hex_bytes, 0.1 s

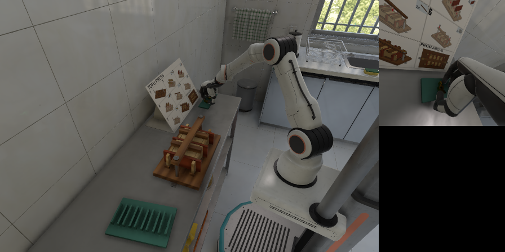R 118 786 1238, 0 100 0, -54 0 84, 15, tips 24 41 155, 25 92 156, 9 62 105, -14 57 94, -30 56 85. Base. Camera 799, 0 63 78, 100 0 0

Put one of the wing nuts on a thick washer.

7F780881F800800800E43800800800800800800800800800800800800800800800800800800
